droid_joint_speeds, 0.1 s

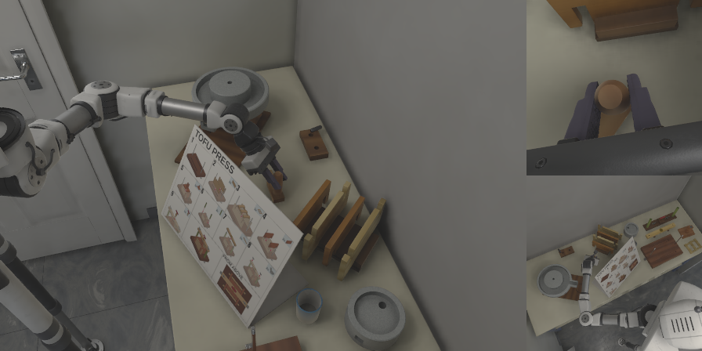R joints -40 74 93 98 96 54 17, 785 -220 79, 19 -58 -80, -95 -30 -1, 27. Torso joints 687. Base. Camera 206 -776 1020, 45 48 -75, 73 -68 0

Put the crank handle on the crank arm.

[0.00, 0.00, 0.00, 0.00, 0.00, 0.00, 0.00, 1.00, 0.000, 0.000, 0.000, 0.00]
